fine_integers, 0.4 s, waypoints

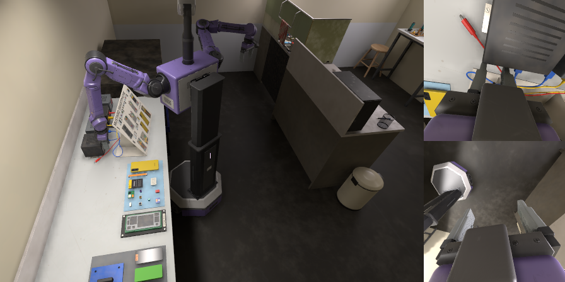R 77 -613 326, 0 0 -100, 0 -100 0, 94. L 223 523 67, 7 -1 -100, 84 -53 6, 32. Base. Camera -898 846 1154, 46 -54 -71, -72 -69 6
7729,-61283,32552,-31404,6,-4,9400,22261,52277,6738,27150,14941,895,3233,0,0,0

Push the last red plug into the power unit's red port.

7777,-61307,32542,-31412,15,-6,9400,17554,55777,5810,24741,18464,1010,3233,6,0,3
